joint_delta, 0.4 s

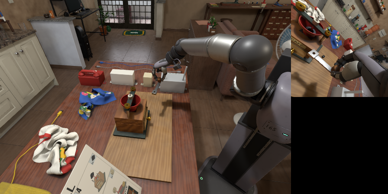R joints 136 -4 -95 127 83 -49 -69, 199 -515 1068, -1 0 -100, 37 -93 0, 14, tips 13 24 105, 20 51 105, 6 51 106, -8 35 47. Torso joints 752. Base. Camera 713 -104 1501, -54 -54 -65, -70 72 -1

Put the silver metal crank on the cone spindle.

R353440470327364434965486t501515496i499494498m499493497r500499500
